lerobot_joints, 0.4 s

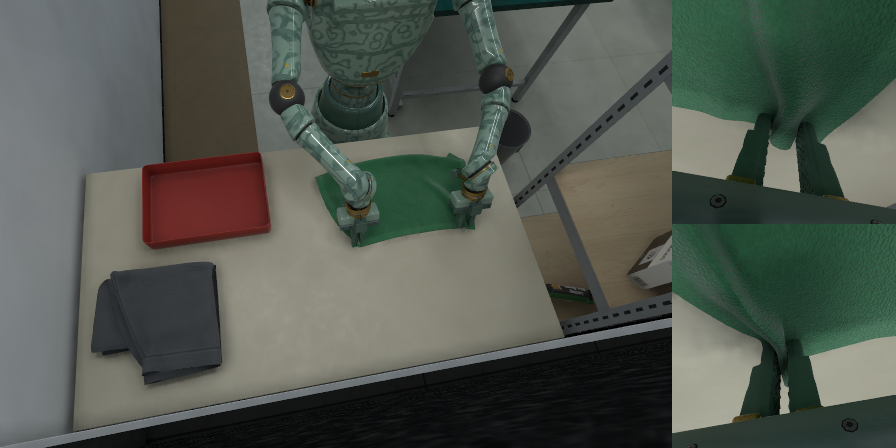R joints 84 15 -92 52 -133 69 24, 696 -147 18, 38 1 -93, -1 100 1, 8. L joints 72 17 -62 54 69 -82 -124, 697 186 18, 37 1 -93, 1 100 2, 23. Torso joints 273. Base. Camera 1070 -346 1136, -36 12 -93, 18 98 6
{"right_j1.pos": 84.3, "right_j2.pos": 15.4, "right_j3.pos": -91.9, "right_j4.pos": 51.9, "right_j5.pos": -132.6, "right_j6.pos": 68.8, "right_j7.pos": 24.4, "right_grip.pos": 7, "left_j1.pos": 71.7, "left_j2.pos": 16.9, "left_j3.pos": -61.9, "left_j4.pos": 53.6, "left_j5.pos": 68.6, "left_j6.pos": -82.5, "left_j7.pos": -123.9, "left_grip.pos": 21, "t1.pos": 273.2, "forward.pos": 0.0, "left.pos": 0.0, "turn_left.pos": 0.0}

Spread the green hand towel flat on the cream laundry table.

{"right_j1.pos": 84.1, "right_j2.pos": 17.1, "right_j3.pos": -91.8, "right_j4.pos": 52.7, "right_j5.pos": -132.2, "right_j6.pos": 68.2, "right_j7.pos": 23.8, "right_grip.pos": 30, "left_j1.pos": 71.4, "left_j2.pos": 18.0, "left_j3.pos": -61.5, "left_j4.pos": 53.8, "left_j5.pos": 68.8, "left_j6.pos": -82.0, "left_j7.pos": -124.7, "left_grip.pos": 29, "t1.pos": 273.0, "forward.pos": -0.1, "left.pos": 0.1, "turn_left.pos": 0.0}
